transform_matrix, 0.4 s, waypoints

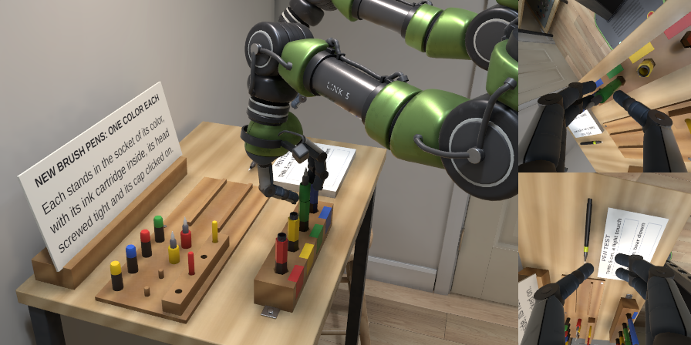R 525 -333 139, 0 1 -100, -97 -25 0, 30, tips 0 -24 145, 12 23 147, -12 23 146. L 399 -26 117, -34 -35 -87, 61 62 -49, 24, tips 0 21 145, 12 -20 147, -12 -20 147. Base. Camera 193 777 585, 29 -83 -47, -94 -33 1
right matrix: 0.252 -0.968 -0.001 0.525 -0.968 -0.252 0.006 -0.333 -0.006 0.000 -1.000 0.139; gripper: 0.030; thumb: 0.000 -0.024 0.145; index: 0.012 0.023 0.147; middle: -0.012 0.023 0.146
left matrix: -0.715 0.612 -0.338 0.399 0.699 0.624 -0.349 -0.026 -0.003 -0.486 -0.874 0.117; gripper: 0.024; thumb: 0.000 0.021 0.145; index: 0.012 -0.020 0.147; middle: -0.012 -0.020 0.147
base: 0.000 0.000 0.000

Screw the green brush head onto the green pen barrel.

right matrix: 0.259 -0.966 0.009 0.525 -0.966 -0.259 -0.001 -0.333 0.003 -0.009 -1.000 0.139
left matrix: -0.960 -0.246 0.136 0.395 -0.281 0.838 -0.467 -0.026 0.000 -0.487 -0.873 0.117; index: 0.012 -0.019 0.147; middle: -0.012 -0.019 0.147
base: -0.001 0.000 0.000
